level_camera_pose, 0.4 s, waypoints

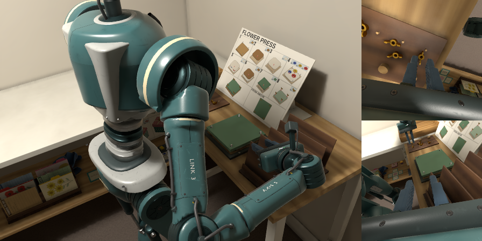R 181 610 675, -29 38 88, 95 -1 32, 32. L -32 741 1123, 0 100 -1, -82 0 -57, 17. Base. Camera 793, -5 60 80, 100 9 0
R545652419471538588595499532032 L492685531500600499418500443017 B500500500

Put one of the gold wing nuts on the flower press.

R545652419470537588594499533032 L492691531501600500418501443009
